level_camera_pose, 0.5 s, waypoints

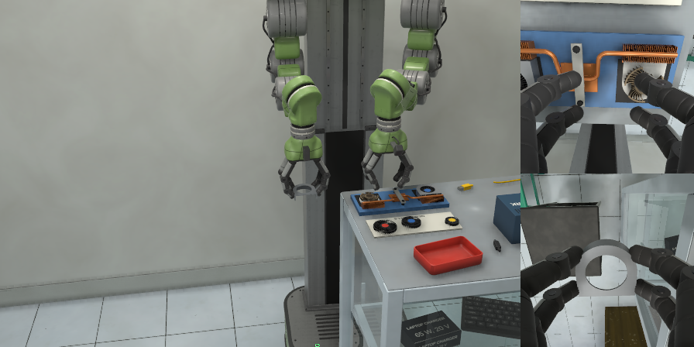R 76 763 1452, 1 100 1, 99 -1 11, 38, tips 19 -28 145, 18 27 146, -18 32 146, -18 -34 146. L 291 770 1488, 1 100 1, -99 1 -11, 47, tips 18 32 146, 18 -31 147, -18 -31 147, -18 31 147. Base. Camera 836, -2 44 90, 100 5 0
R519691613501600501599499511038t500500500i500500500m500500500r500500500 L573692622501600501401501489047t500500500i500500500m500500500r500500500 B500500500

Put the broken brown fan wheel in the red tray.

R519691613500600500599500511024t499525490i500466485m501461485r500537487 L562693621500600500401500489047
